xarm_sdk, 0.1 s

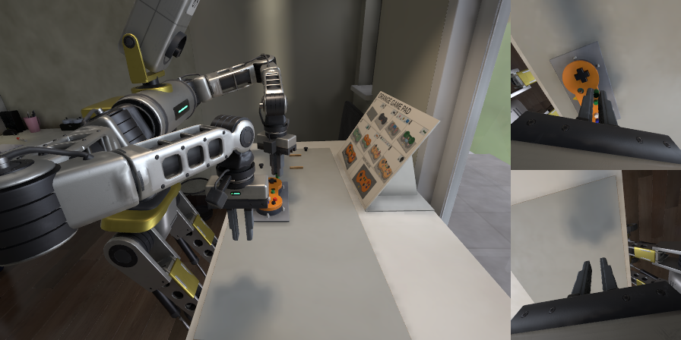R 292 -278 122, 0 0 -100, -100 1 0, 17. L 360 53 97, 0 1 -100, 84 -55 0, 11. Base. Camera 375 -712 470, -10 90 -43, 99 8 -7
right.set_servo_cartesian([292.5, -277.7, 121.9, -180.0, 0.0, -90.6])
right.set_gripper_position(133)
left.set_servo_cartesian([359.5, 53.4, 97.0, -179.8, -0.3, 57.0])
left.set_gripper_position(82)
base.move(0.0, 0.0, 0.0)

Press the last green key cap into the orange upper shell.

right.set_servo_cartesian([292.2, -277.4, 121.8, -180.0, 0.0, -90.6])
left.set_servo_cartesian([346.5, 36.2, 92.0, -180.0, 0.1, 59.0])
left.set_gripper_position(2)
base.move(0.1, 0.0, 0.0)
